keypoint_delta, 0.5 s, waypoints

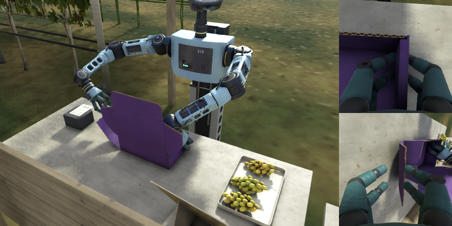R -349 735 1214, 62 69 -36, 59 -72 -35, 30, tips 19 -22 131, 19 23 131, -19 23 131, -19 -23 131. L 56 823 1005, 25 87 43, 88 -2 -47, 4, tips 19 17 129, 19 -4 128, -19 -5 128, -19 15 129. Base. Camera 856, -1 53 85, 100 1 0

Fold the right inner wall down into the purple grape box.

R519588488524480486518463489t500500500i500500500m500499500r500500500 L500508499497496507505495503t500492497i500511495m500513494r500485494 B500500500
